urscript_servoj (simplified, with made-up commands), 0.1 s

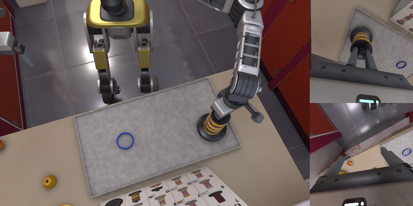R joints -14 131 21 116 -53 76 -146, 361 -299 1092, 0 0 -100, 0 100 0, 110. L joints 92 55 -87 72 90 -94 -135, 519 386 986, 0 0 -100, 47 -88 0, 22. Torso joints 416. Base. Camera 794 138 1738, -39 2 -92, 4 100 1
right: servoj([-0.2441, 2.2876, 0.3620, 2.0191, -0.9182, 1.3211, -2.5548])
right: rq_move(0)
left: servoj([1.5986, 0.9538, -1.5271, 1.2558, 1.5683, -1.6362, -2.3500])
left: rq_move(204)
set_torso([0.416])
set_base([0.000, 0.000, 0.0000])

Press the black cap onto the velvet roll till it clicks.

right: servoj([-0.2458, 2.2873, 0.3611, 2.0205, -0.9196, 1.3186, -2.5540])
left: servoj([1.6009, 0.9525, -1.5260, 1.2529, 1.5688, -1.6395, -2.3514])
left: rq_move(162)
set_base([0.000, 0.000, 0.0002])
